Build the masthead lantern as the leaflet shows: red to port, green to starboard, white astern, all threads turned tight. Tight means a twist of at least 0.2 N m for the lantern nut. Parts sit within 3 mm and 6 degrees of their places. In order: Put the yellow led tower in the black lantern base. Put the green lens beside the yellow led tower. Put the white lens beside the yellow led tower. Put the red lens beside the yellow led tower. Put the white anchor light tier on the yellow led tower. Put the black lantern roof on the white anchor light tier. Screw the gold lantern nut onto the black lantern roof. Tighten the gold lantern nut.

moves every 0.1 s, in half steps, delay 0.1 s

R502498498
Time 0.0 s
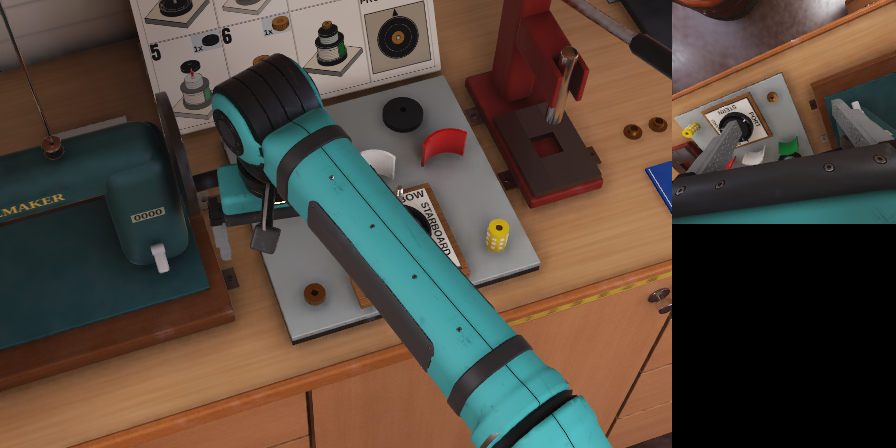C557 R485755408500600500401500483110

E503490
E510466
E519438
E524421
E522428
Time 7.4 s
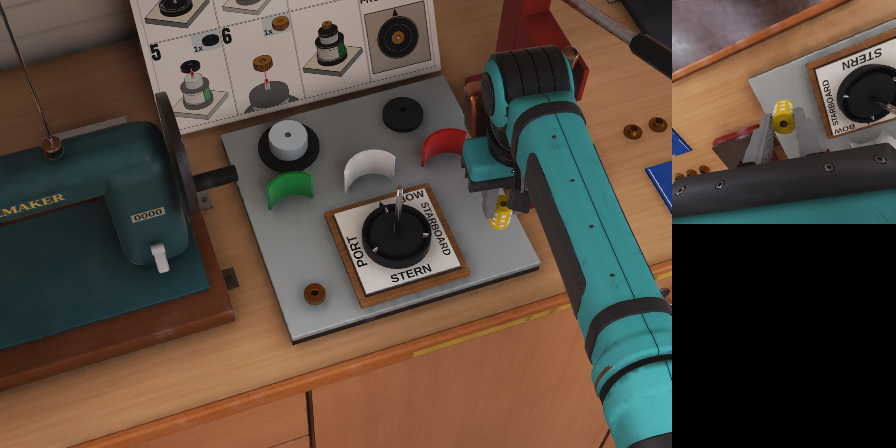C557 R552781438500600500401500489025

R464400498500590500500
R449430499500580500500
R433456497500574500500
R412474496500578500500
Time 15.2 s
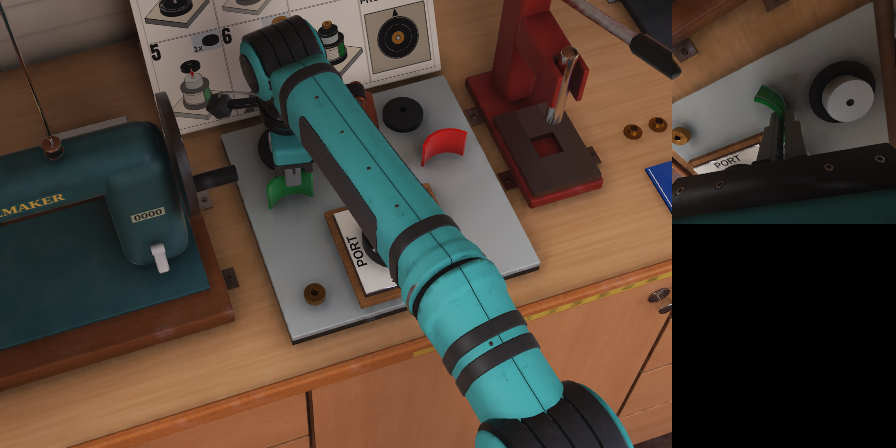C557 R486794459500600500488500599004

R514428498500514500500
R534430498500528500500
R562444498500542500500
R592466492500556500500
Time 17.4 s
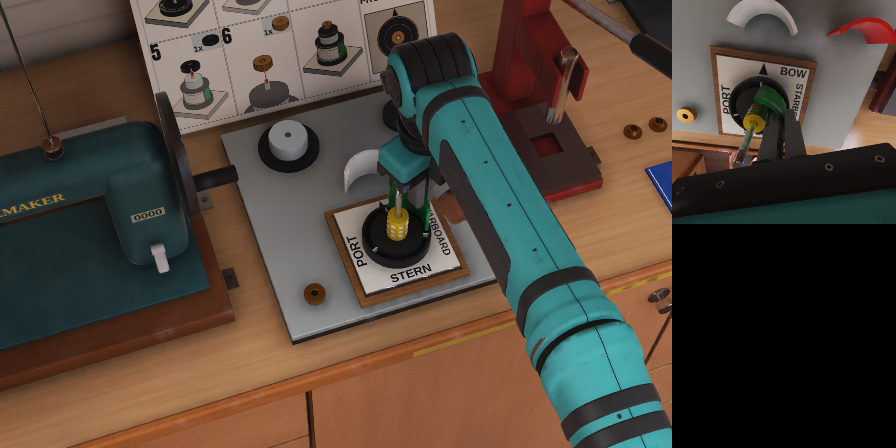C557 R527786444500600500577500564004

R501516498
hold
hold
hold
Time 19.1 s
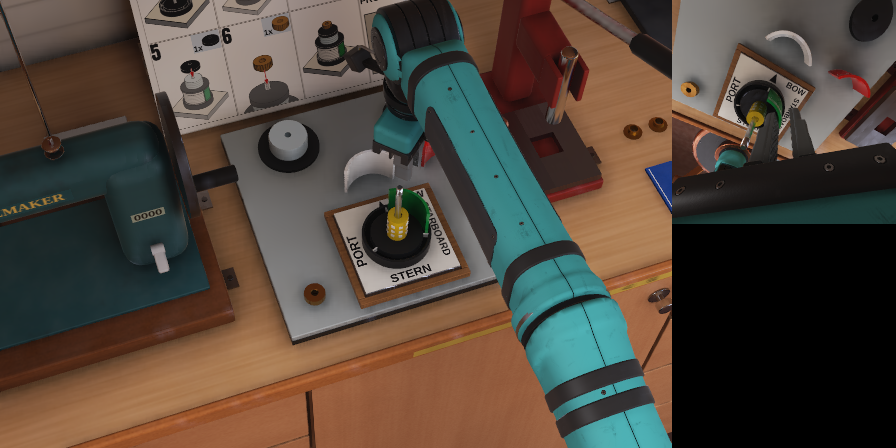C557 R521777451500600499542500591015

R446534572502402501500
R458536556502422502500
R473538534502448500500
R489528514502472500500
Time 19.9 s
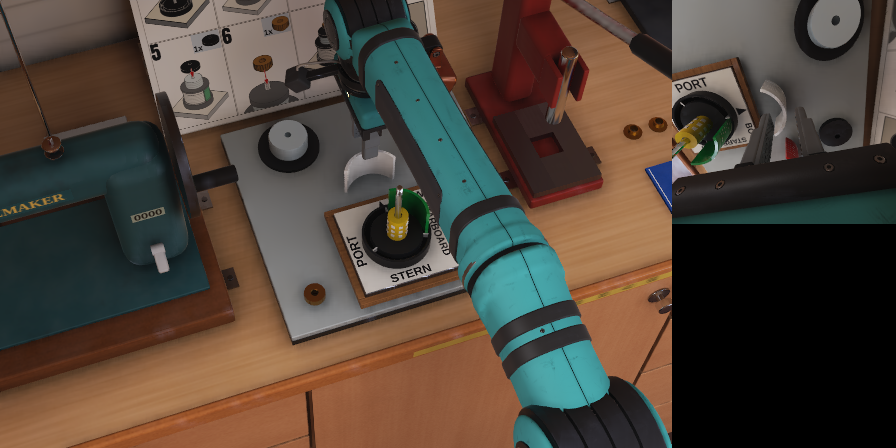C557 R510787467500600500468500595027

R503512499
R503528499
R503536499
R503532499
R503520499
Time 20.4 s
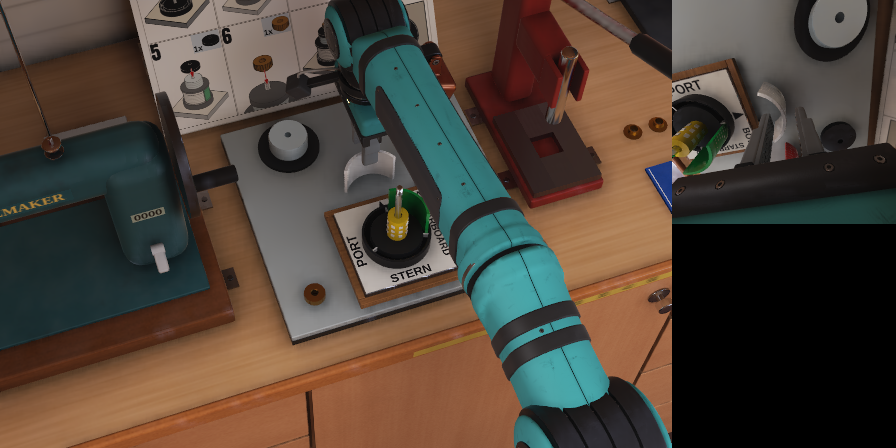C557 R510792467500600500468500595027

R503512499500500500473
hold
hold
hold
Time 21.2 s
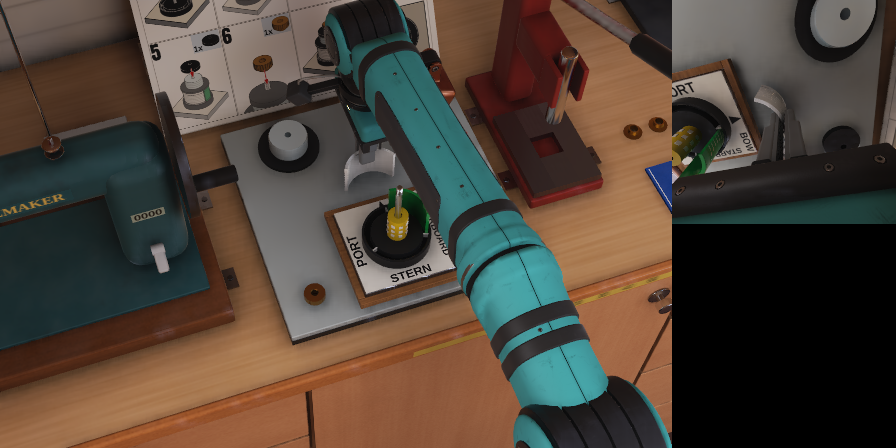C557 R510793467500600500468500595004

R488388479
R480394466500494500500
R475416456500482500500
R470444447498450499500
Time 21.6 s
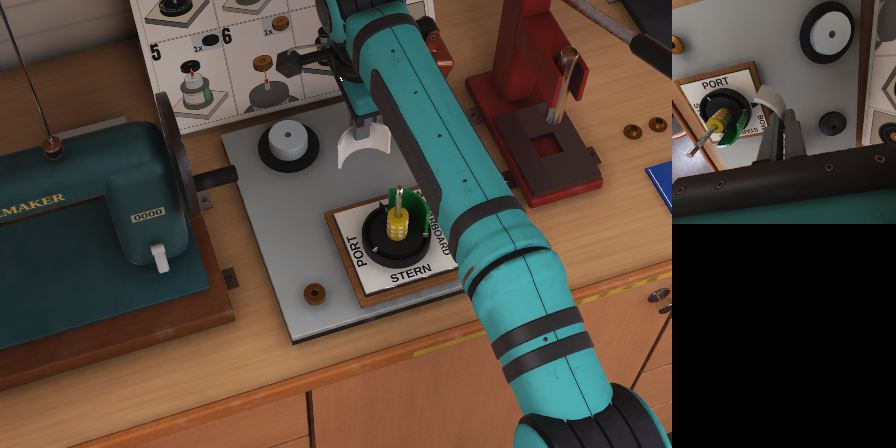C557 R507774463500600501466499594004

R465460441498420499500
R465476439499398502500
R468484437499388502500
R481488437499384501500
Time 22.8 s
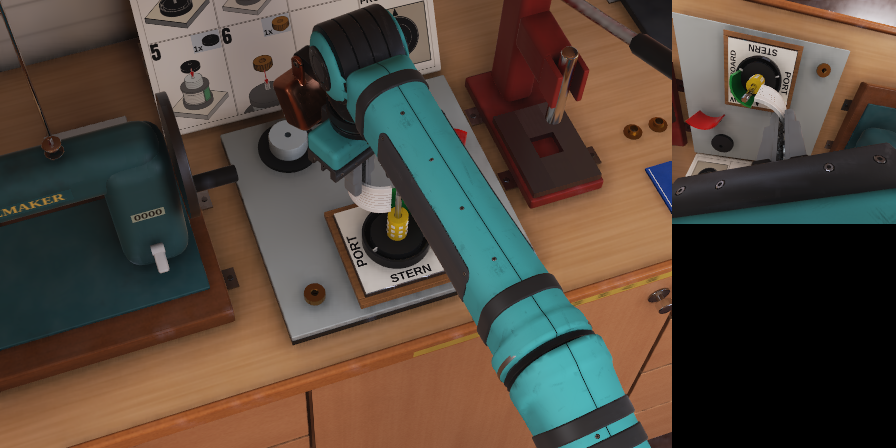C557 R508765434500600501433500426004

R564508475499382498500
R561520476498390501500
R552530478500400500500
R535536487500424500500
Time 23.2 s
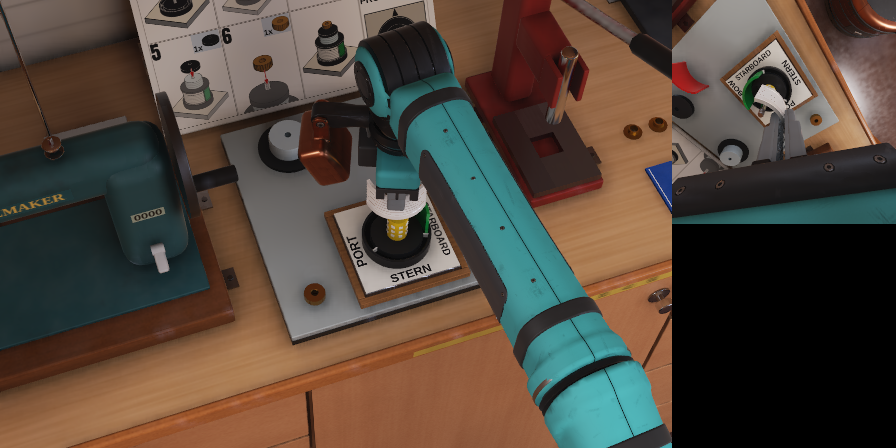C557 R519768430500600500501500400004

R519534492500450500500
R507522497500474500500
R503508497500490500500
hold
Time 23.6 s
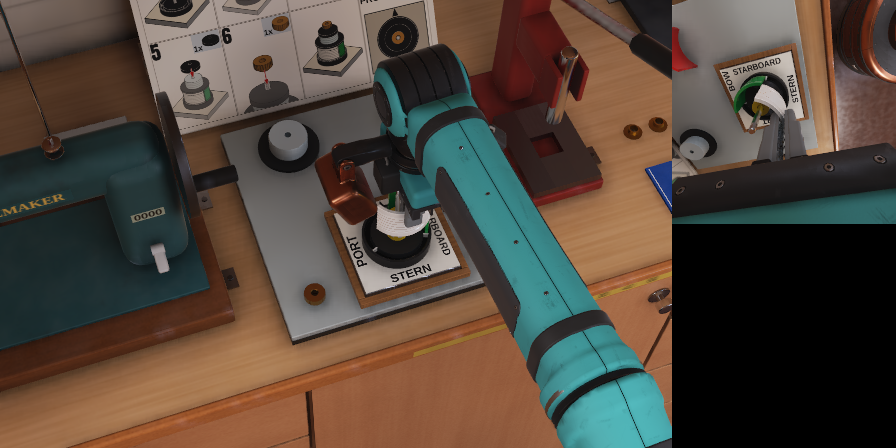C557 R523774429500600500532500405004

hold
hold
R498500499500502500500
R498504499
R498512499500502500500
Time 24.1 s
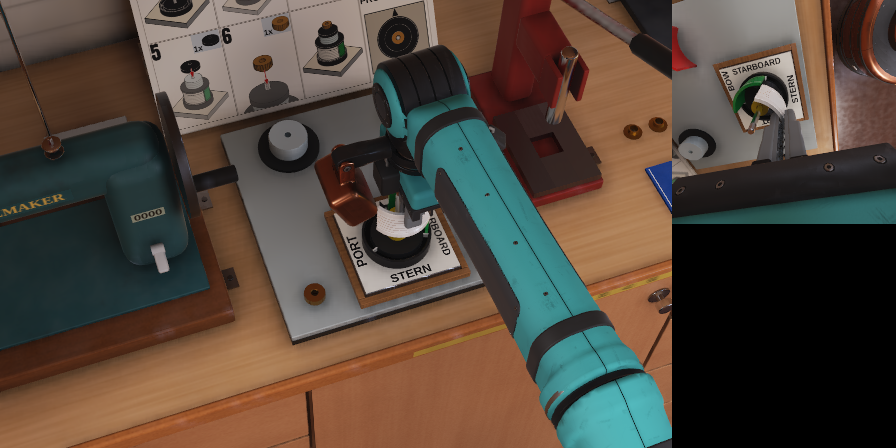C557 R522774429500600500531500405004

R501522498
R501540498
R501554498
R503552499
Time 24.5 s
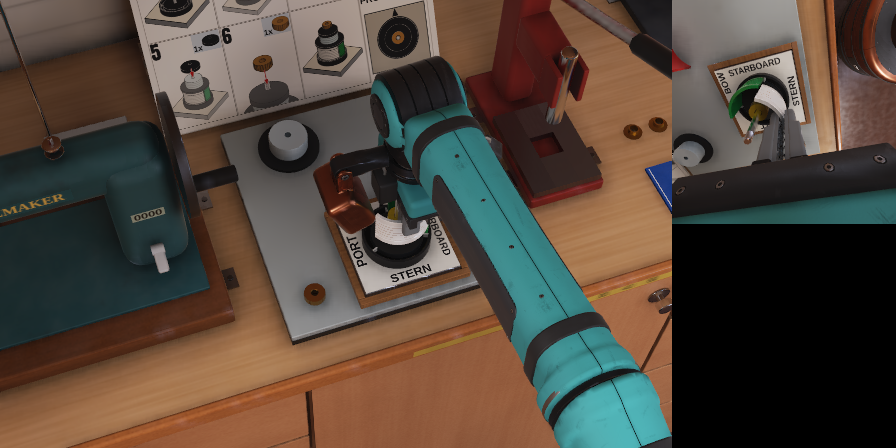C557 R522780429500600500530500405004

R503538499
R503524499
R501516498
R501510498
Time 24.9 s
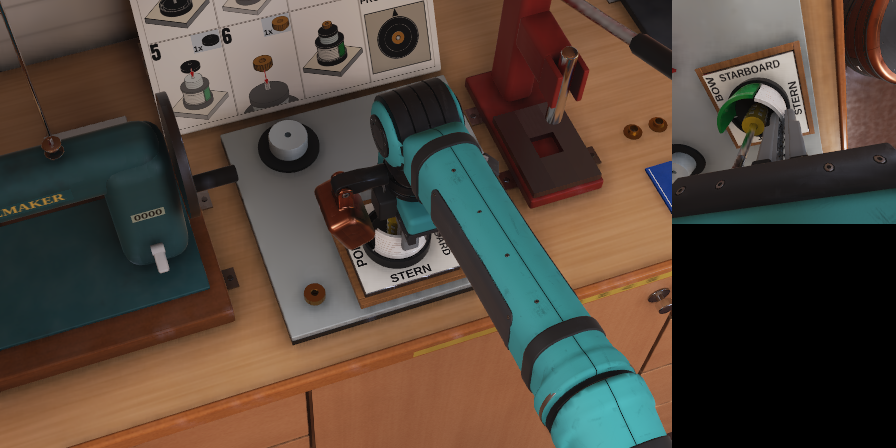C557 R522787429500600500530500405004

hold
hold
R501500498500500500511
hold
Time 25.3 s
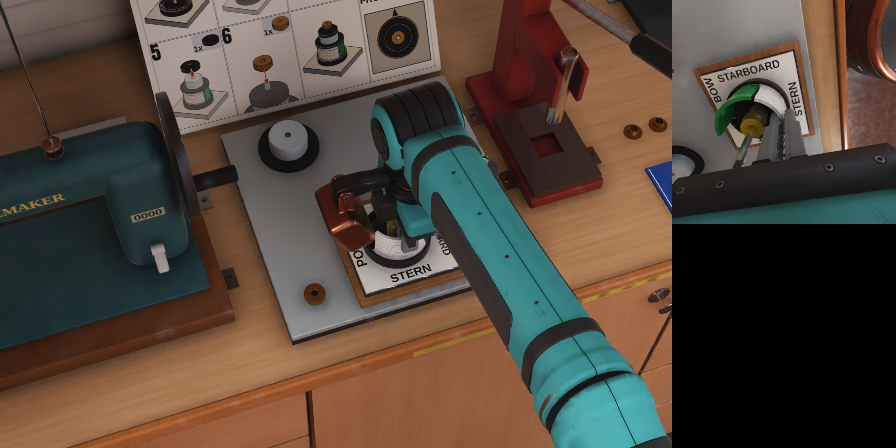C557 R522788429500600500530500405004

hold
hold
R503484499
R503462499
R501430498
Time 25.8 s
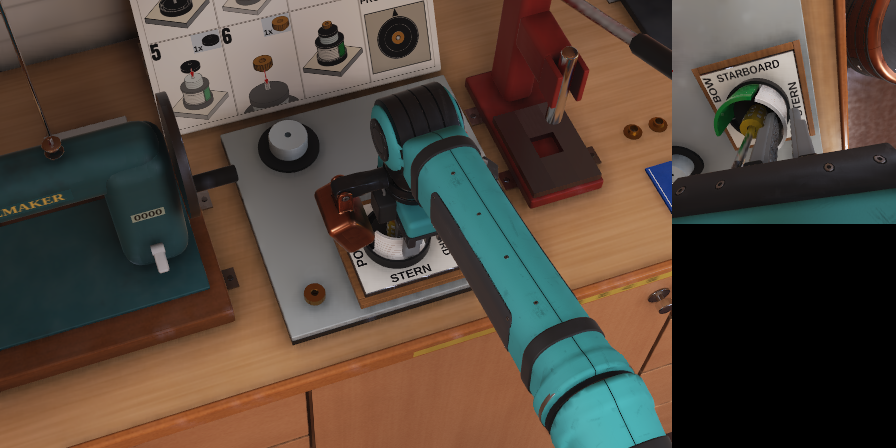C557 R522788429500600500530500405015

R501404496
R509398505
R524414518
R548448541500500500512
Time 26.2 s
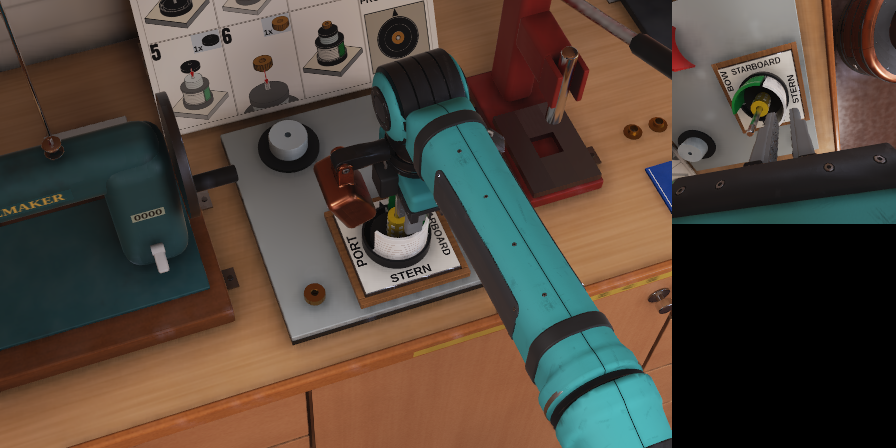C557 R522773429500600500531501405015

R572480563
R583508588
R576524604
R551538615
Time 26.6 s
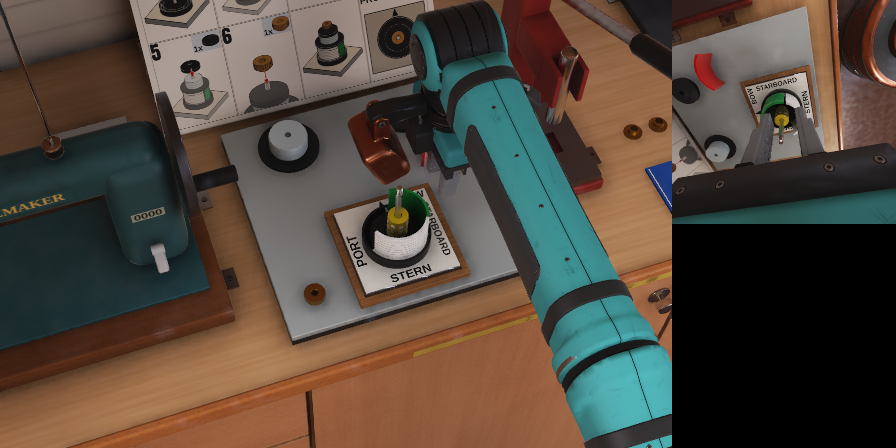C557 R534767440499600500531500405027

R520546622501498498500
R495554620
R478560615
R479560590
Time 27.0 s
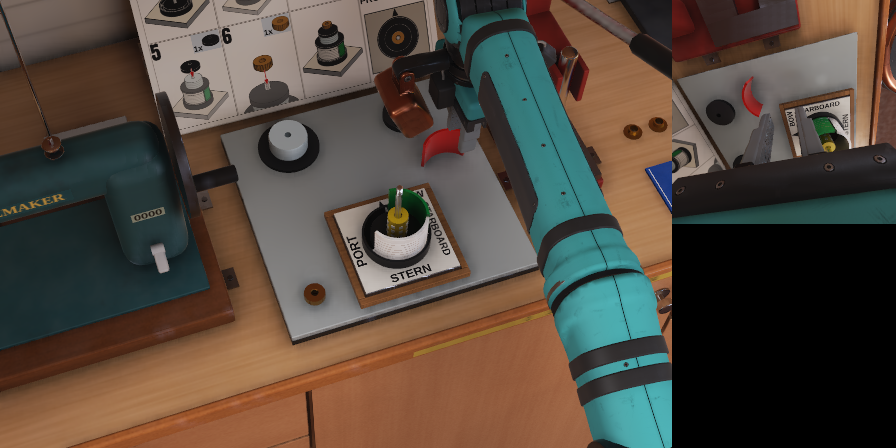C557 R539775462500600500531500405027

R484554556
R492538525
R497518508
R500504500
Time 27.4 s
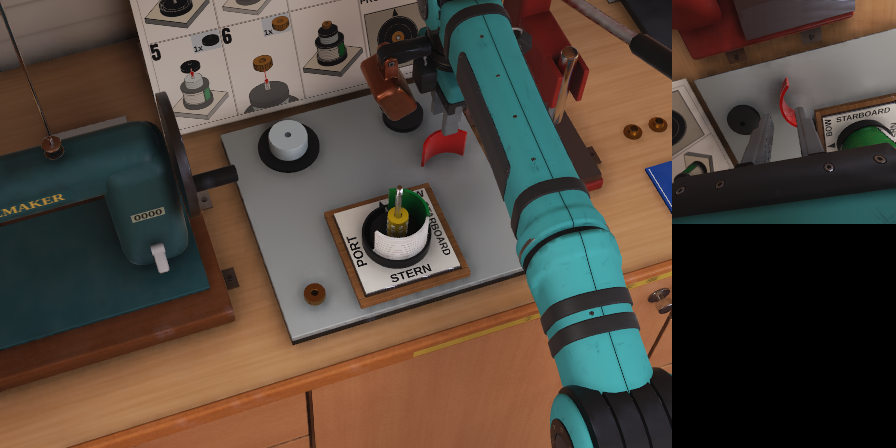C557 R536786475500600500531500405027

hold
hold
hold
R501514498
R501528498
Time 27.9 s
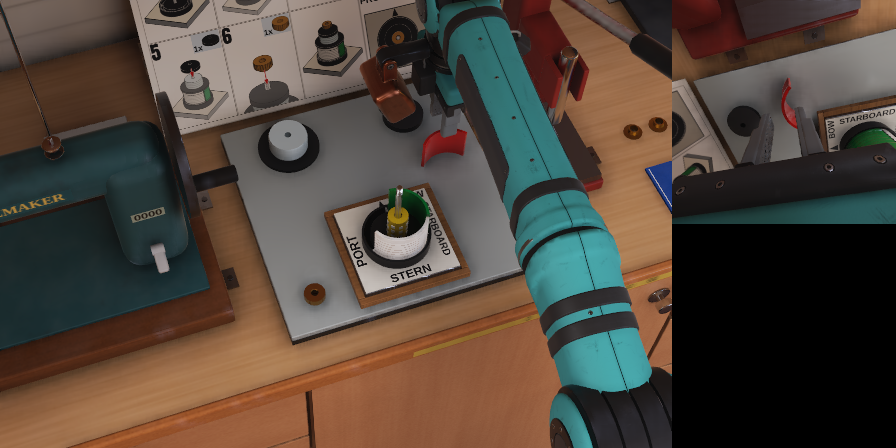C557 R536787476500600500531500405027

R501536498
R501532498
R501522498
R501512498500500500473
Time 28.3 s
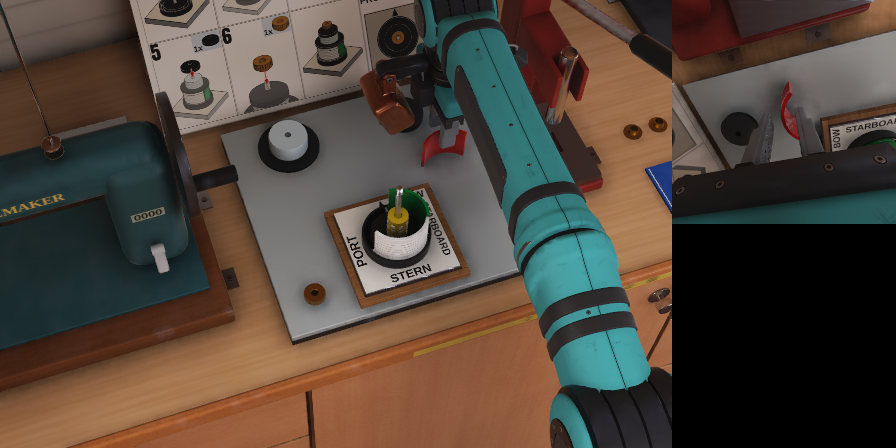C557 R536794476500600500531500405027

hold
R501500498
hold
R501494498
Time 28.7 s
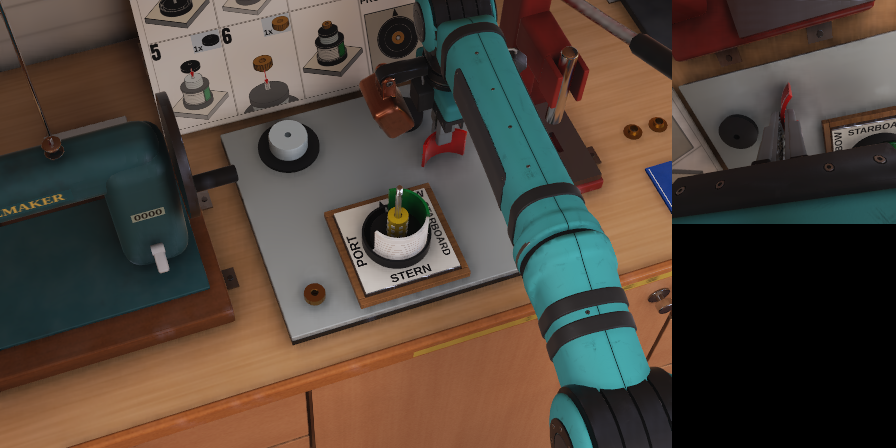C557 R536795476500600500531500405004

R501476498
R499452496
R494418487
R486400479500498500500
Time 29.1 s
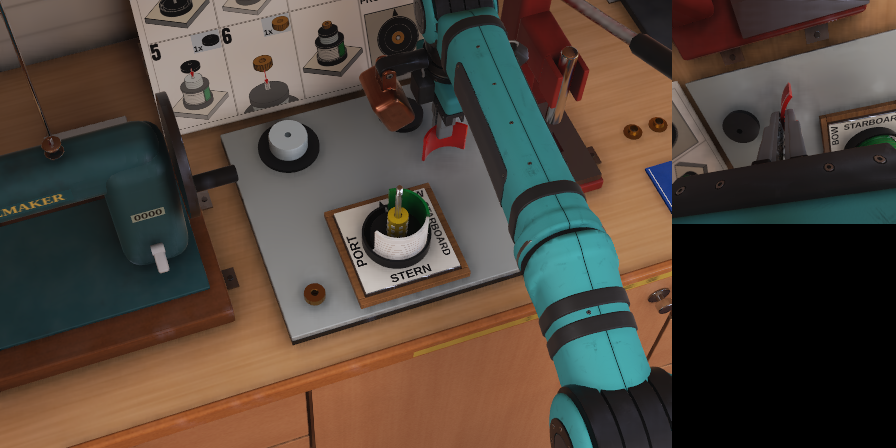C557 R536790475500600500531500405004

R475404462500488500500
R463426447500472500500
R448452426500448500500
R438468409500426500500
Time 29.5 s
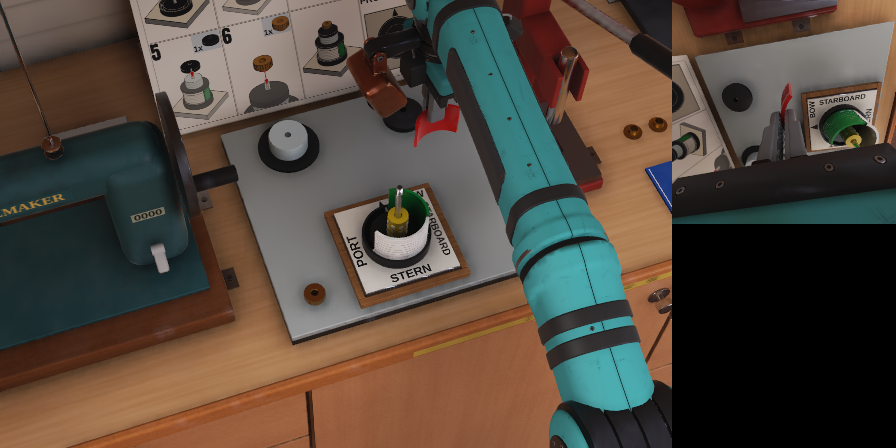C557 R530774468500600500542500409004

R430480397500408500500
R428484394499404502500
R434494404497414500500
R444502420498432501500
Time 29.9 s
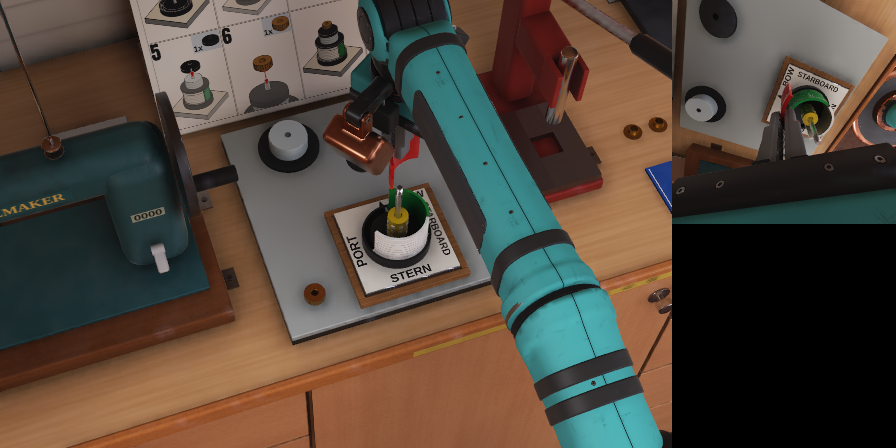C557 R517770450500600501585500447004

R462514446498454501500
R478520468500474500500
R494518487500488500500
hold
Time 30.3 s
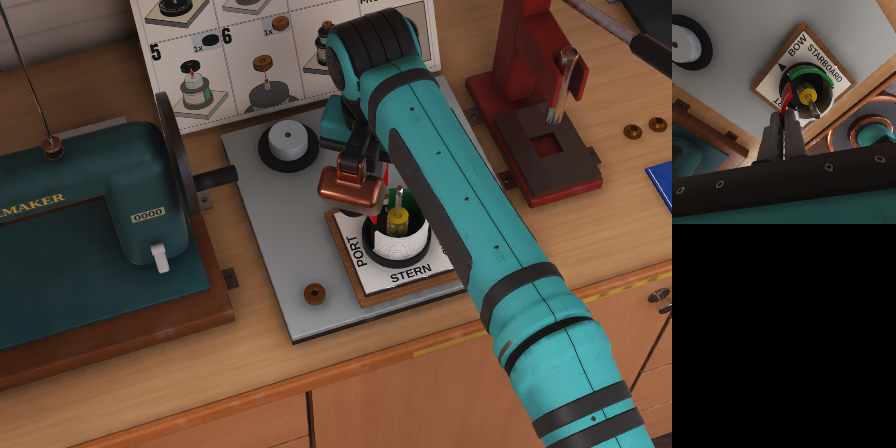C557 R510773440500600500596500473004

hold
R501496498
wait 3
R502500499500502500500
R502504499500504500500
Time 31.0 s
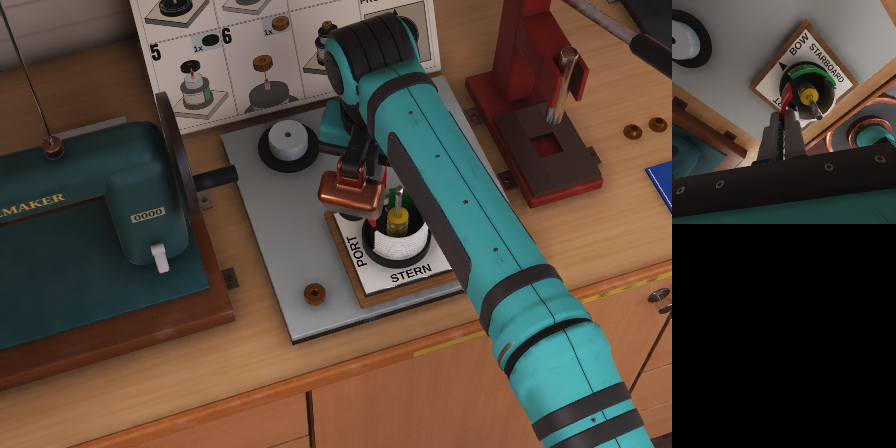C557 R510774440500600500596500474004

R504512499500504500500
R503522497
R501538498
R501552498
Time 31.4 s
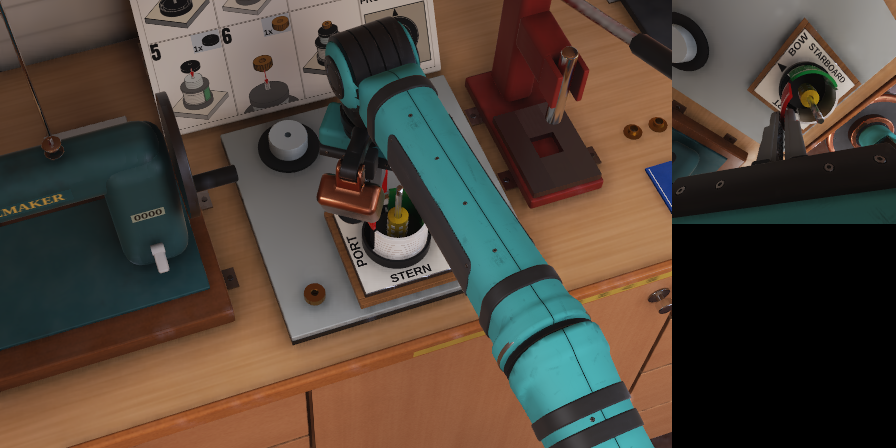C557 R510777440500600500596500472004

R502550499
R502538499
R501524498
R501518498
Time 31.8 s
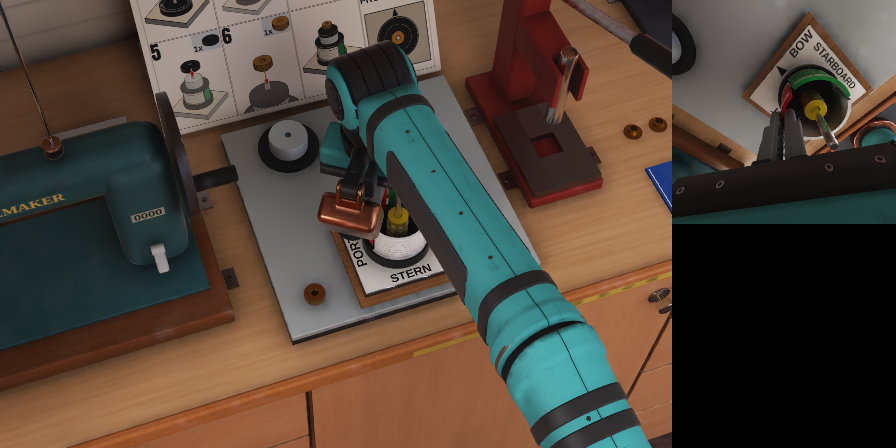C557 R510786440500600500596500472004

R501510498
hold
hold
R502498499500500500511
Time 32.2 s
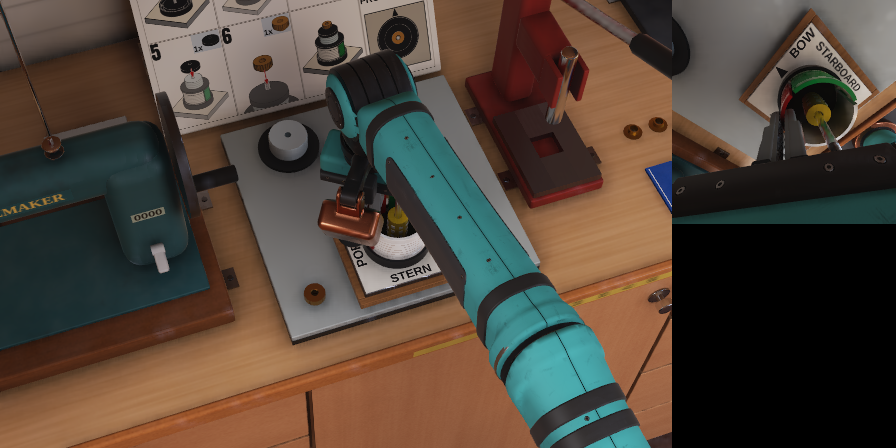C557 R510788440500600500596500472004

hold
hold
hold
R501494498
R501474498
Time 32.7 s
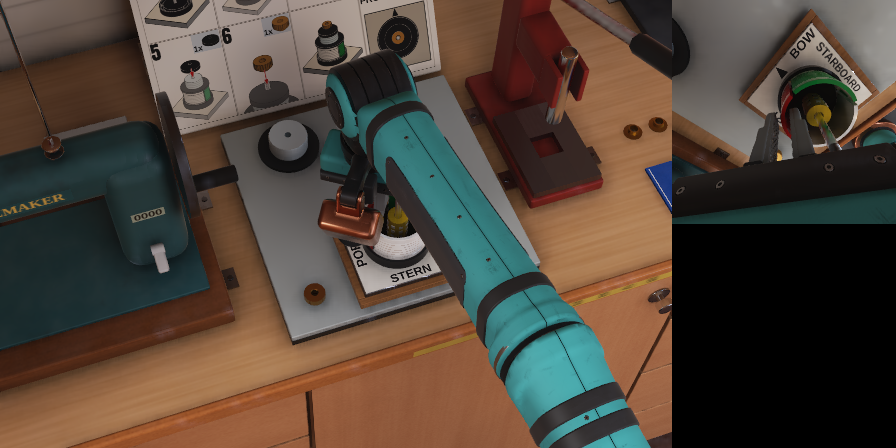C557 R510788440500600500596500472015

R501454498
R500440500
R496442507500498500500
R480458531500492500500
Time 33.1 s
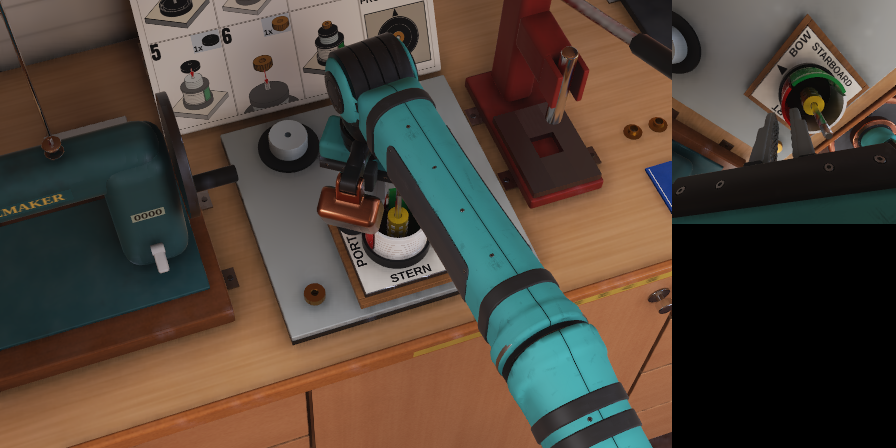C557 R510780440500600500596500472015

R462478555500484500500
R442502582500474500500
R429516598500466500540
R425528607500462500540
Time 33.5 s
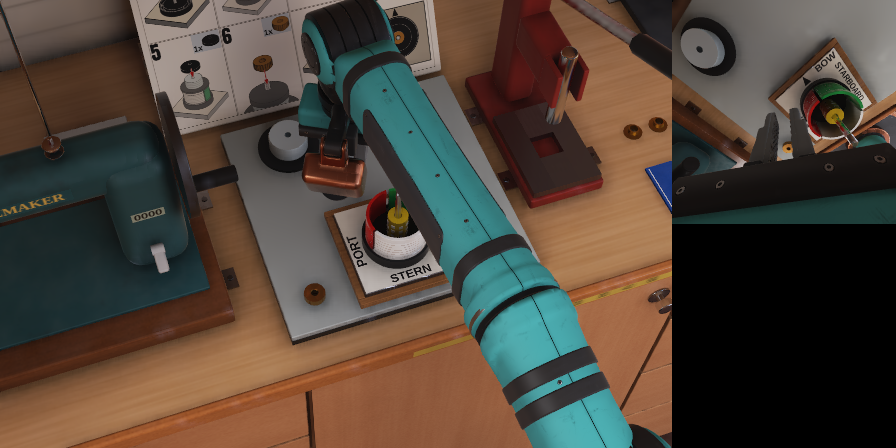C557 R502777452500600500599500483016

R426536605500462500540
R429544599500464502526
R437550589500468502500
R455548564502478500500
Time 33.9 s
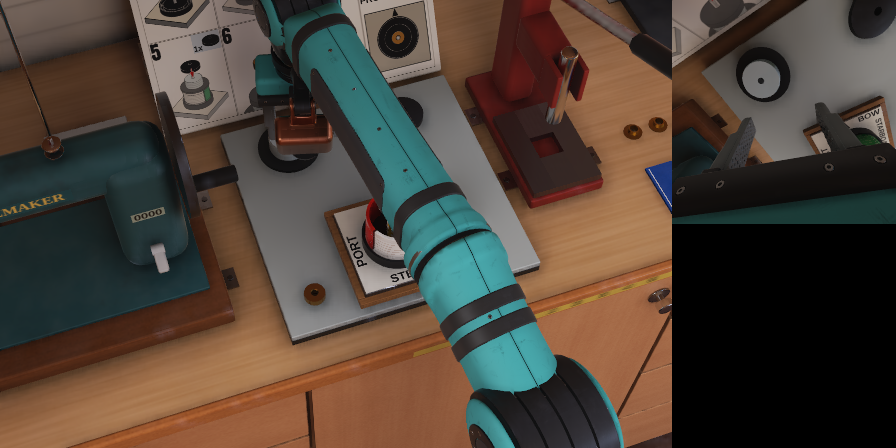C557 R488785471500600500600500507073

R474542538502486500500
R490522513
R500508502
hold
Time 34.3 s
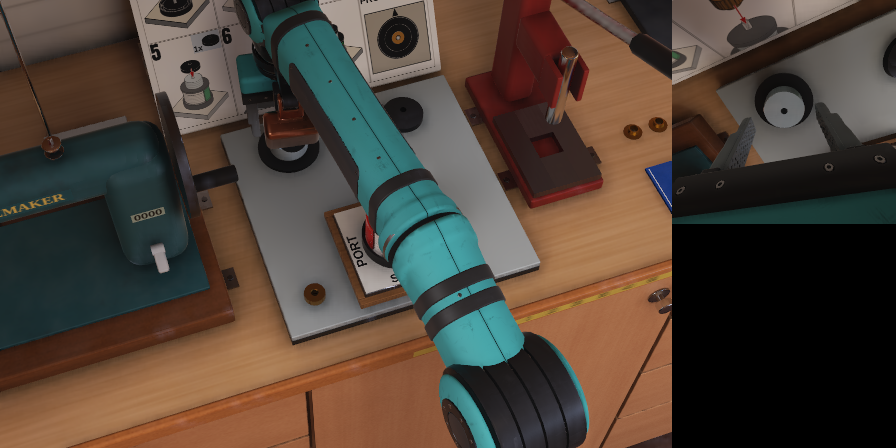C557 R483792478500600500599500516073

hold
hold
R502514498
R502530498
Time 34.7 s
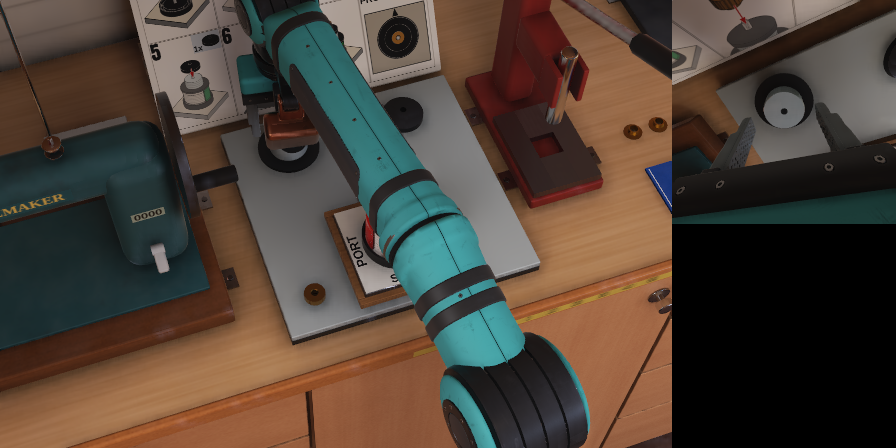C557 R483792478500600500599500516073

R502540498
R502536498
R502524498
R502514498500500500460
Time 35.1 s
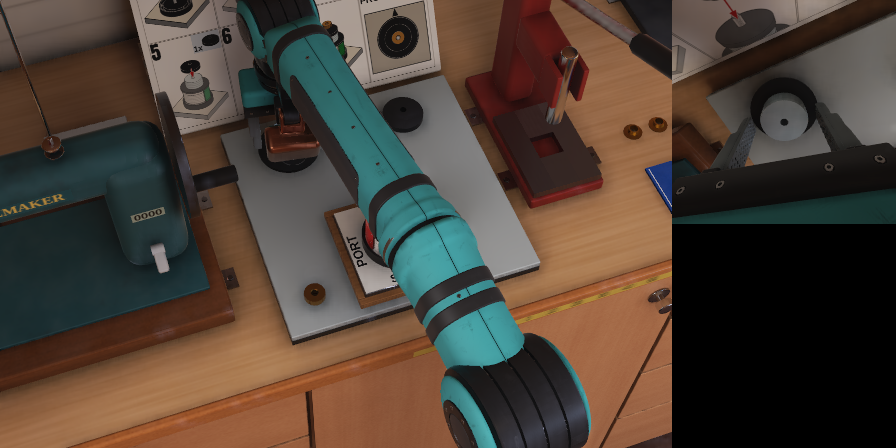C557 R483799478500600500599500516073

R502504498500500500460
R502500498500500500460
R502498498500500500490
R502494498500500500490
R502474498500500500490
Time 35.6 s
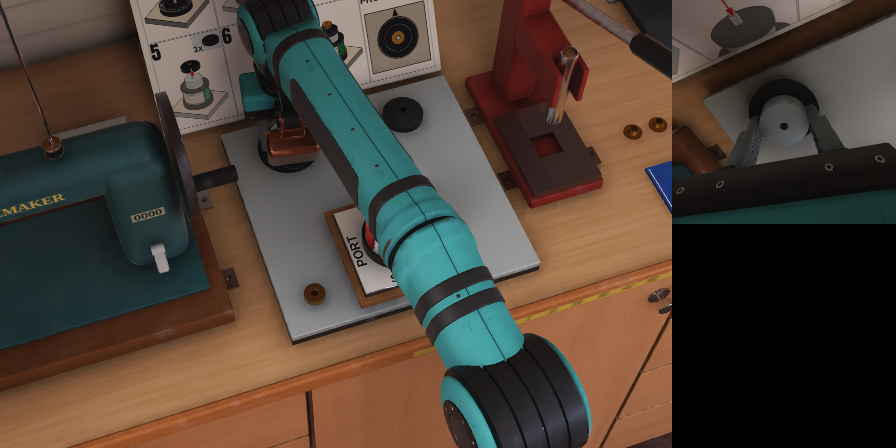C557 R483801478500600500599500516052

R504446499
R507406495500502500500
R510378489500504500500
R518364478
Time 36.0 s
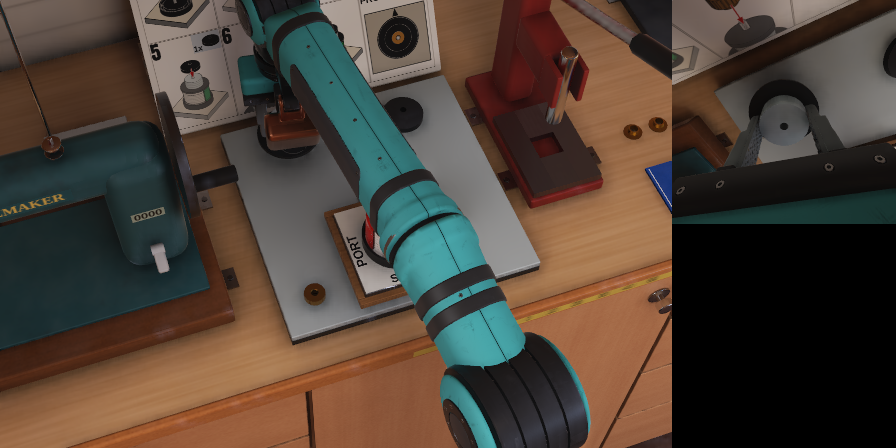C557 R484790478500600500599500515052

R527366468500504500500
R543390452500504500500
R557420437500506500500
R573452419
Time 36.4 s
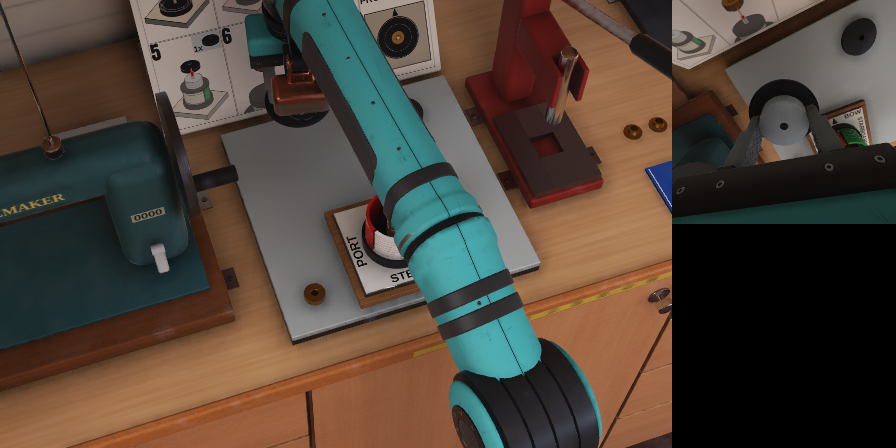C557 R489767472500600500599500512052

R586468404500504500500
R595480394500504500500
R596484394500506500500
R591492399
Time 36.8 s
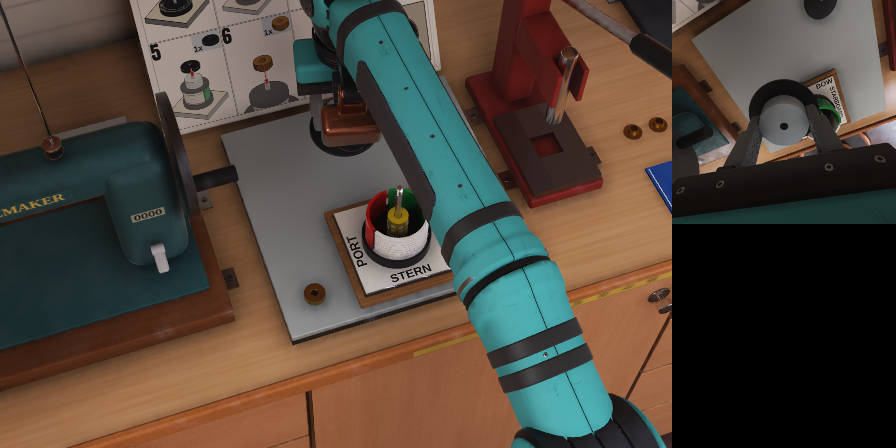C557 R505762454500600500600500510052

R583500409500504500500
R560514433
R535520459
R515518483
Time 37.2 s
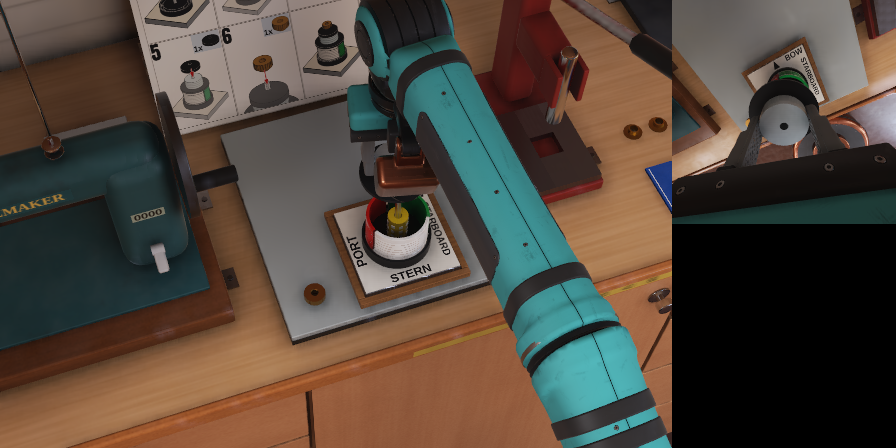C557 R519763439500600501600500507052

hold
hold
hold
hold
hold
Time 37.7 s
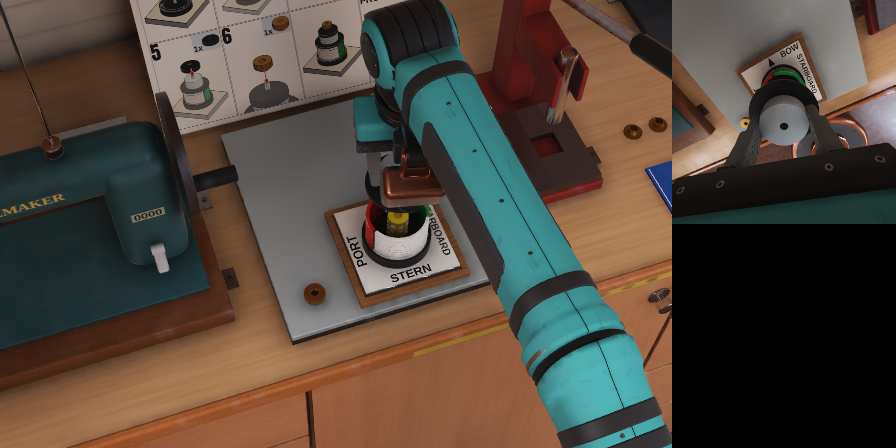C557 R520765438500600500600500507052

R500500498
R500502498
R500508498
R502510498
R502516498
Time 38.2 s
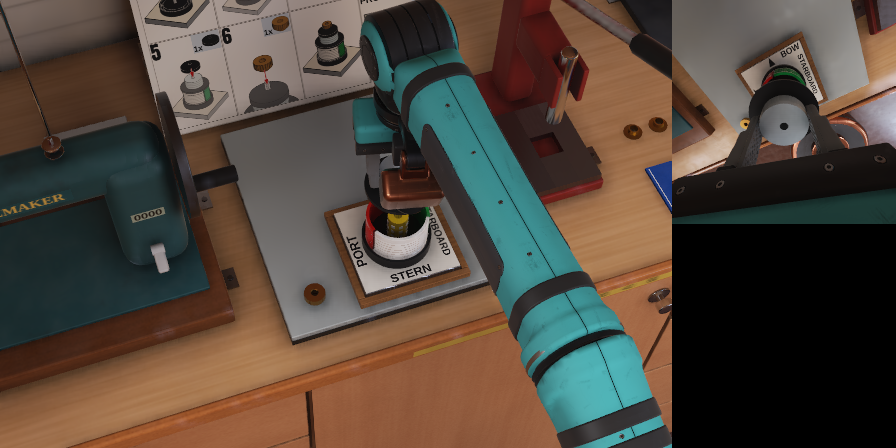C557 R519766438500600500600500507052

R502520498
R500536498
R500550498
R502554498
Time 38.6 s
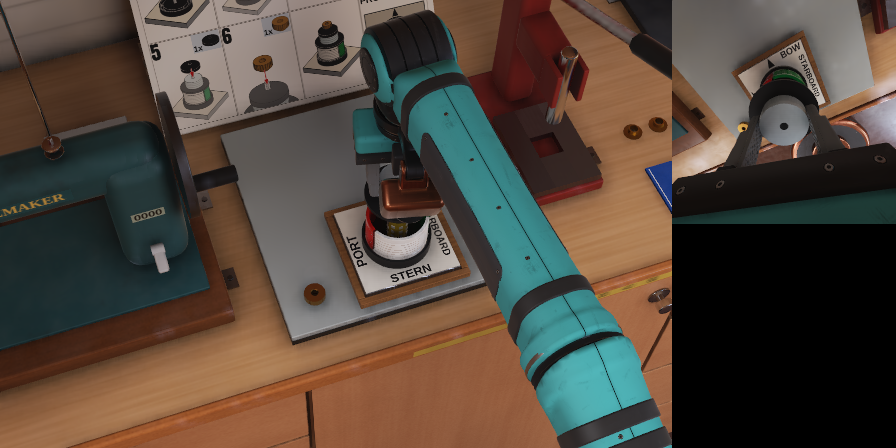C557 R519772438500600500600500507052

R502548498
R502534498
R500522498
hold
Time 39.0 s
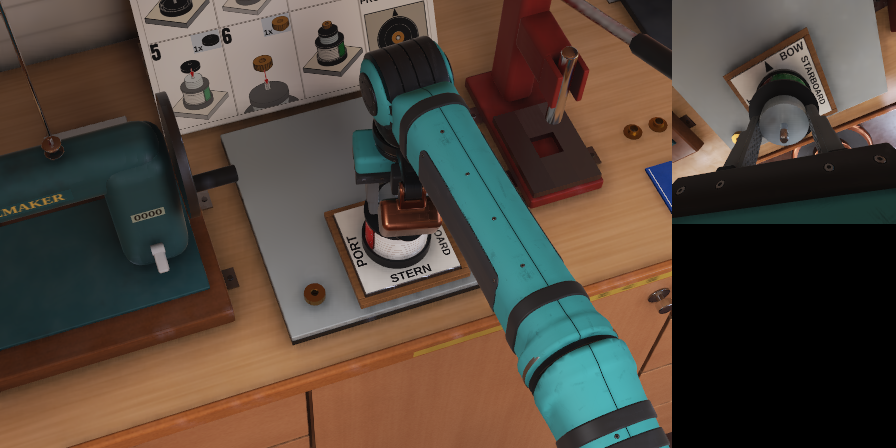C557 R519781438500600500600500507052

hold
hold
R502500498500500500513
hold
hold
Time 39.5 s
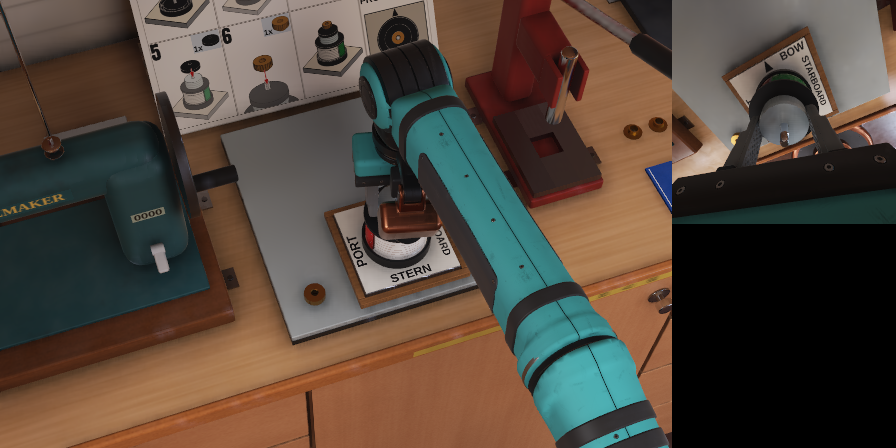C557 R519782438500600500600500507058

hold
R502484498
R500464498
R502448500
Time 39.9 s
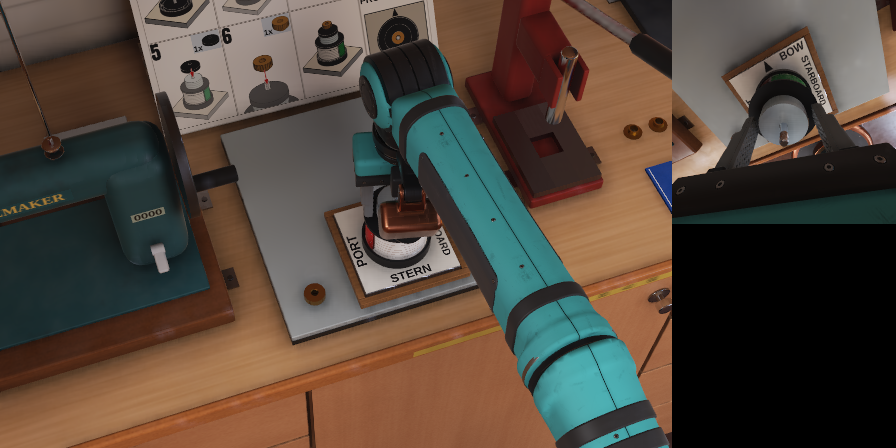C557 R519781438500600500600500507065

R502444504
R504454524500502500500
R506474553
R508496587500504500500
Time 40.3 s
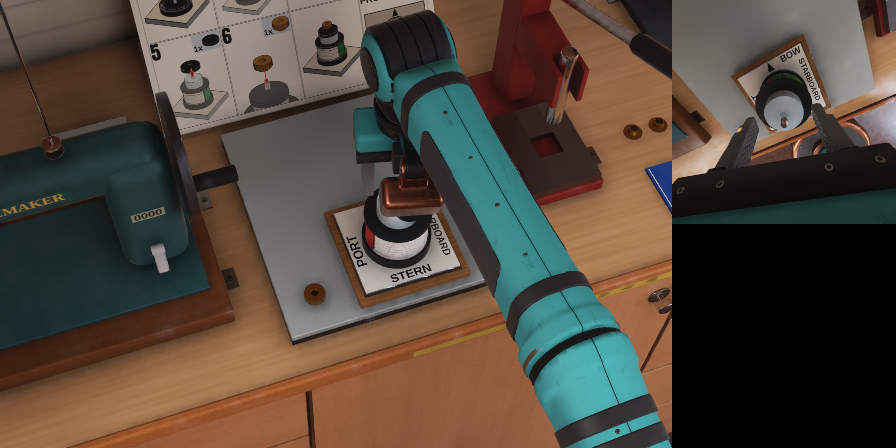C557 R520771440500600500600500507065

R509514611500506500500
R510526623500508500513
R512534627500508500500
R511540625500508500500
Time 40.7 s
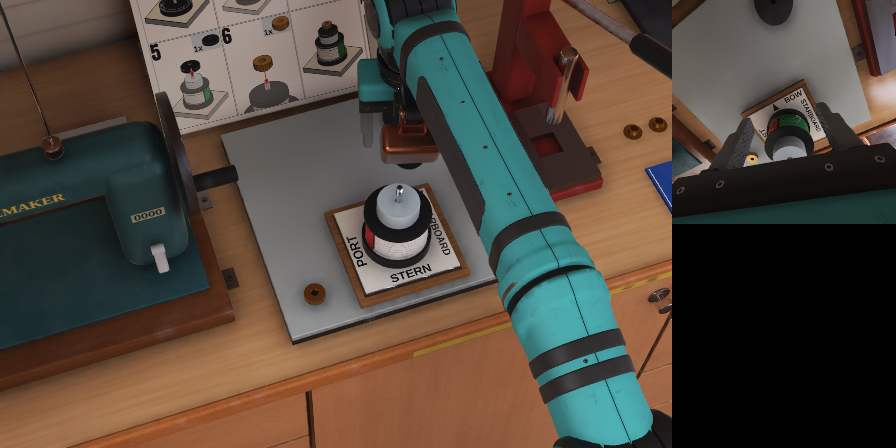C557 R521774461500600500600500503078

R513546622502508500500
R511556614502506500500
R510568600502506500500
R509572574
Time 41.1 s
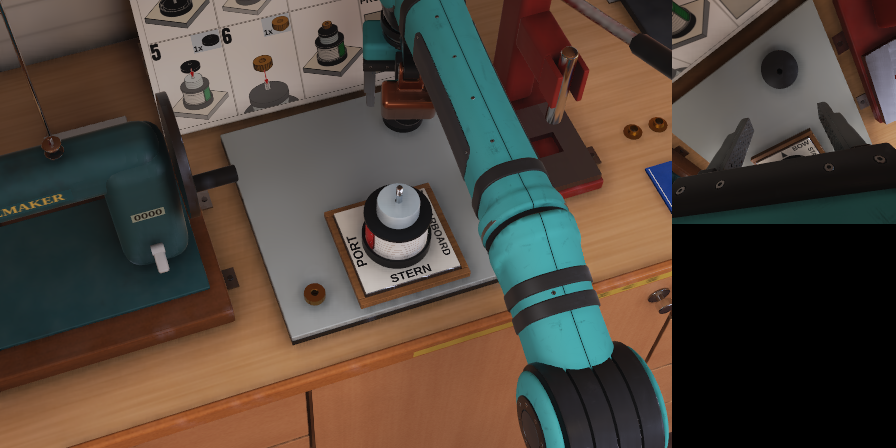C557 R523784484500600500600500498078

R505562542
R502540516502502500500
R500518502
hold
